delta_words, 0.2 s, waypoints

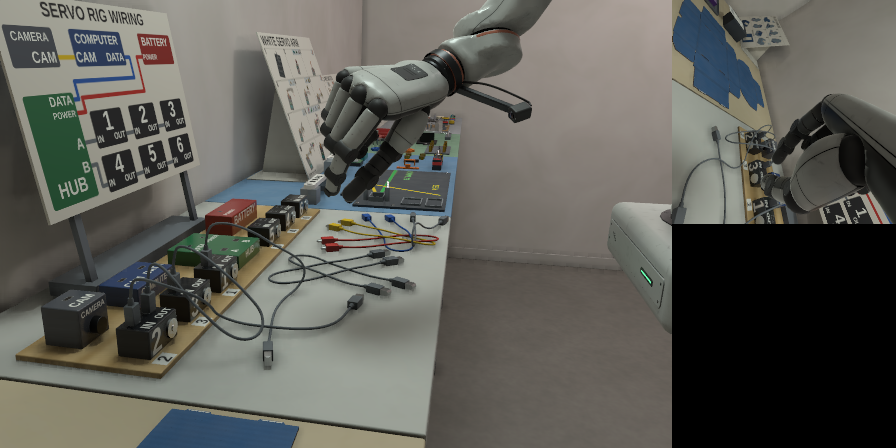R 7 161 758, -54 84 3, -59 -35 -73, 2, tips 30 46 177, 30 86 177, 8 53 98, -14 52 85, -30 52 79. Base. Camera 344, 0 28 96, 100 -1 0

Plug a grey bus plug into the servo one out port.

R left 34 down 7 away 3 tipnear 3 cw 7 tipleft 5 open 1t500500500i501500500m500500500r500499501l501500500 B500500500
